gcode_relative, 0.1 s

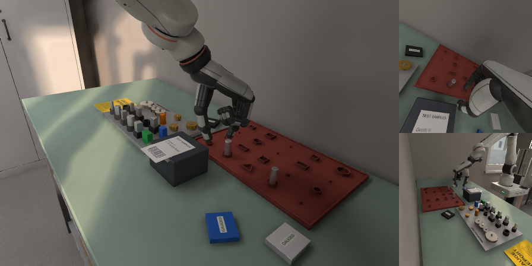R 665 66 112, -1 0 -100, 96 -28 -1, 21, tips 21 36 176, 21 96 178, 9 62 105, -14 57 93, -30 55 85. Base. Camera 278 -319 394, 57 68 -46, 78 -63 3

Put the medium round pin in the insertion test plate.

G91 G1 X1.8 Y-3.7 Z0.0 A0.0 B0.1 C2.8 S21.5
